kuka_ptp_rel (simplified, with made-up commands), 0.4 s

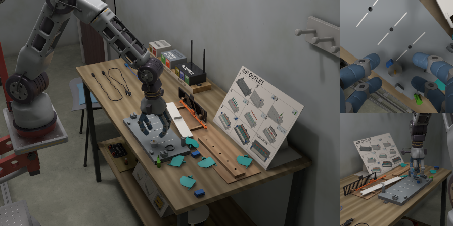R joints 42 26 111 2 42 1, 699 -340 81, 4 0 -100, 71 -71 3, 41, tips 18 -28 147, 18 29 147, -18 29 147, -18 -29 147. Torso joints 323. Base. Camera 175 -1574 980, 37 77 -52, 90 -44 -1

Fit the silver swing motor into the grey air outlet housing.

PTP_REL {A1 -0.46, A2 0.70, A3 -0.82, A4 -1.78, A5 1.64, A6 -3.92}
GRIP(41.3)
